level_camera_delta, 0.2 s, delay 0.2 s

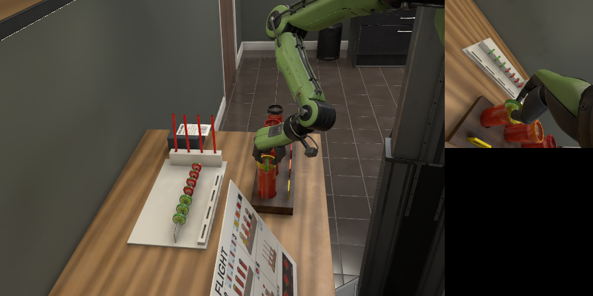R 86 639 907, -1 93 37, -98 -9 20, 11, tips 15 28 124, 15 65 125, 6 44 69, -10 41 62. Base. Camera 1644, -3 55 84, 100 6 0

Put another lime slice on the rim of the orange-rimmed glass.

R499485499503499503499t501500500i500499500m500500502r500499503 B500500500
